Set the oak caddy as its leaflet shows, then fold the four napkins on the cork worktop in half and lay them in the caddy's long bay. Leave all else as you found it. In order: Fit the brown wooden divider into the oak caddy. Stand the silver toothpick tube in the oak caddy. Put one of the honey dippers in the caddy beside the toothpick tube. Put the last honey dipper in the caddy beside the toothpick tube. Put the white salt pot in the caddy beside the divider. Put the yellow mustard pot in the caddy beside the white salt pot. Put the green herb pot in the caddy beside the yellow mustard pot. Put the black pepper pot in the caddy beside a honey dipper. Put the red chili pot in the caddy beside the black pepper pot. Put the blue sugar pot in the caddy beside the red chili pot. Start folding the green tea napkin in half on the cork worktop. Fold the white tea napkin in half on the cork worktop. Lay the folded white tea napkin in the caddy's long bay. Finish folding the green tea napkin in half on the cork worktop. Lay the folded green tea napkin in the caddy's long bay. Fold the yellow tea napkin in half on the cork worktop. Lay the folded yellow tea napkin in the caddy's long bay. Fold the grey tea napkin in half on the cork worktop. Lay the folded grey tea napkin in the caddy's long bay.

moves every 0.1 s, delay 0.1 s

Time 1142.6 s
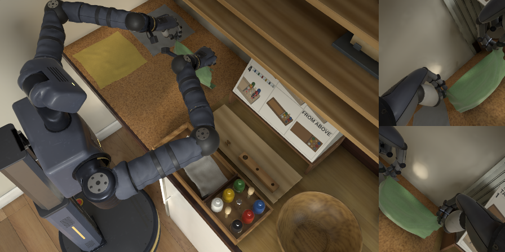C560 R515791487520595524561469573000t516545622i524557625m505554624r490543556l478541551e513750379 L485791522527595516418531452000t515455622i524444625m505446624r490457556l478458551e372754522

R485514487 L485514487
R485514487 L485513487
R485514487499500501500 L484514487
R484514488 L485514487500500501500
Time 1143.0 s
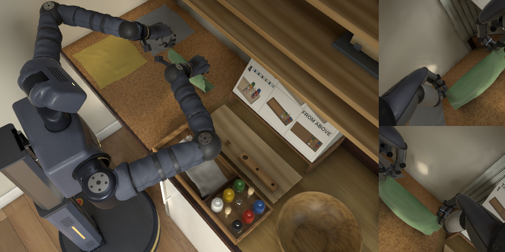C560 R509797481519595523561470573000t516545622i524557625m505554624r490543556l478541551e514752376 L478797517526595515418530452000t515455622i524444625m505446624r490457556l478458551e367756521

R485515488499500501500 L485514488499500502500
R486516488499500501500 L486515488
R487515488498500501500 L486515488499500502500
R486515488 L486516488
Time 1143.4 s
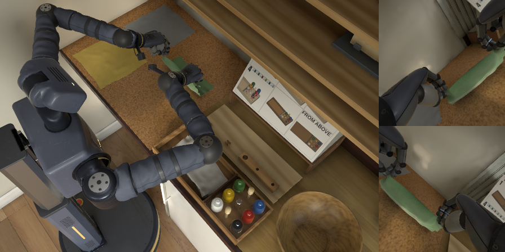C560 R503803476518596522562472574000t516545622i524557625m505554624r490543556l478541551e515754375 L472803512524596514417528451000t515455622i524444625m505446624r490457556l478458551e364758521

R486516488498500501500 L486516488499500502500
R486517489 L487516488
R487516490499500501500 L488516489499501502500
R488516490498500502500 L488516490
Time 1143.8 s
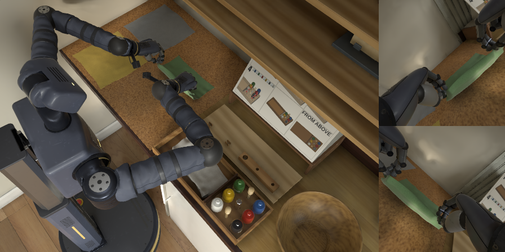C560 R497811471517597520562474574000t516545622i524557625m505554624r490543556l478541551e515758374 L466810507521597513416525451000t515455622i524444625m505446624r490457556l478458551e360761520

R489516490 L489516491499500502500e495500500
R489515491498500501500 L489515491
R490514491 L490514491499500501500
R490512491499500501500 L490513491499500502500
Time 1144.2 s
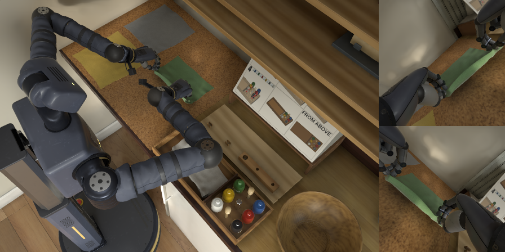C560 R492817467515597517562477575000t516545622i524557625m505554624r490543556l478541551e515761374 L461817503520597511416523451000t515455622i524444625m505446624r490457556l478458551e358762520

R490510492499500501500 L490510492
R491509493 L491508493
R492507494 L492507493499500501500
R494505496499500501500 L495505495
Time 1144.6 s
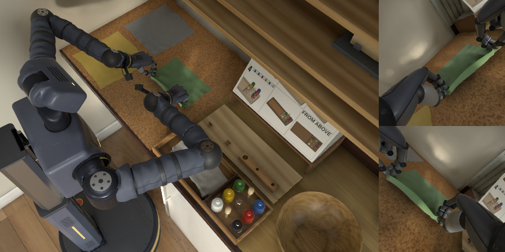C560 R488821464514598516563478575000t516545622i524557625m505554624r490543556l478541551e515763374 L458820500518598511415521451000t515455622i524444625m505446624r490457556l478458551e357763520

R497503497 L497503497
hold
hold
hold
R501499501 L501499501
